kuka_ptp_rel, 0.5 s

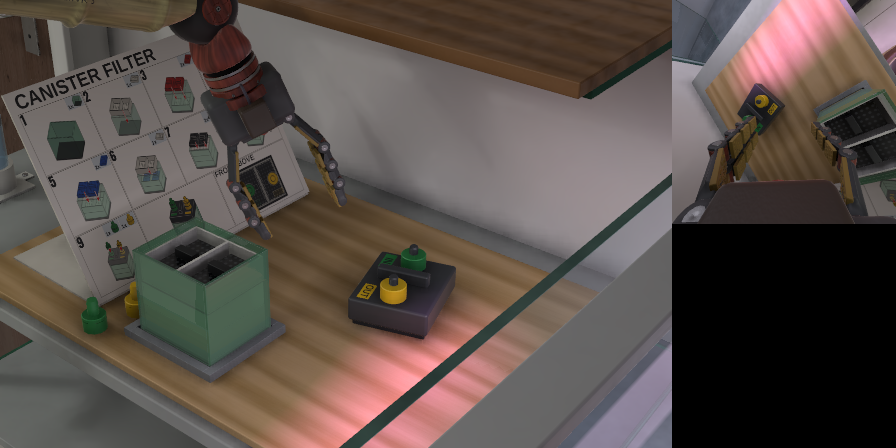R joints 6 -2 15 94 -11 53 109, 613 -99 1040, 32 -19 -93, -88 30 -36, 87. Torso joints 21. Base. Camera -50 -1042 1681, 53 69 -50, 79 -61 0

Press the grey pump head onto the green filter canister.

PTP_REL {A1 3.88, A2 1.18, A3 4.09, A4 0.49, A5 4.91, A6 -19.19, A7 18.23}
GRIP(130.0)
